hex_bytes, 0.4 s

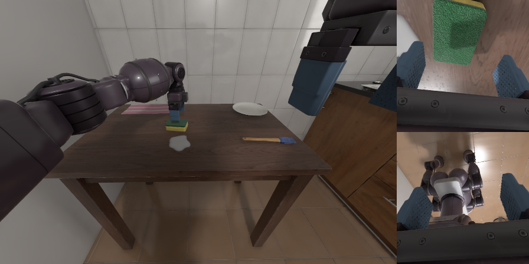R 172 50 144, 0 100 0, 100 0 2, 94. L -94 261 560, 1 100 -1, 10 1 99, 94. Camera 1116, 0 55 84, 100 0 0

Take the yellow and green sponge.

80080380080080080100084C7739CD8027E883C20B
